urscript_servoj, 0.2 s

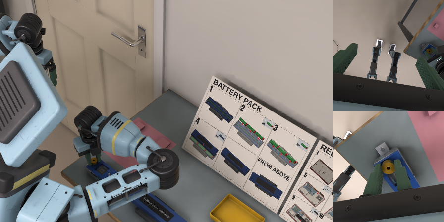R joints 125 44 -90 126 -86 90 -151, 405 -164 906, 0 0 -100, 80 -60 0, 23. L joints 143 17 -73 84 -69 115 -104, 467 60 1155, 0 0 -100, 0 -100 0, 110. Torso joints 359. Base. Camera -590 -871 2437, 63 27 -73, 42 -91 2
servoj([2.1817, 0.7744, -1.5771, 2.2038, -1.5006, 1.5772, -2.6396]) # right
rq_move(202) # right
servoj([2.5016, 0.2900, -1.2690, 1.4683, -1.2002, 1.9993, -1.8227]) # left
rq_move(0) # left
set_torso([0.359])
set_base([0.000, 0.000, 0.0000])

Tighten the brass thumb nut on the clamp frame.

servoj([2.1885, 0.7712, -1.5905, 2.2047, -1.4997, 1.5691, -2.1914]) # right
rq_move(212) # right
servoj([2.4984, 0.2920, -1.2698, 1.4726, -1.2007, 1.9970, -1.8214]) # left
set_torso([0.360])
